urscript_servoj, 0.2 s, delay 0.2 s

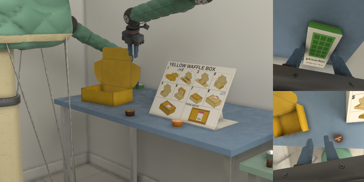R joints 81 28 -105 125 55 -61 -96, 560 99 311, 19 35 -92, 38 -89 -26, 26. L joints 50 48 -71 44 77 -45 7, 888 718 25, 30 6 -95, -20 98 0, 59. Torso joints 931. Base. Camera -364 -1690 509, 46 87 -19, 88 -47 -1
servoj([1.4081, 0.4888, -1.8300, 2.1813, 0.9640, -1.0724, -1.6691]) # right
rq_move(195) # right
servoj([0.8770, 0.8340, -1.2354, 0.7671, 1.3483, -0.7872, 0.1258]) # left
rq_move(119) # left
set_torso([0.931])
set_base([0.000, 0.000, 0.0000])

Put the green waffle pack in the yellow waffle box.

servoj([0.8784, 0.8403, -1.2338, 0.7774, 1.3490, -0.7932, 0.1245]) # left
rq_move(126) # left
set_base([0.000, 0.000, 0.0001])
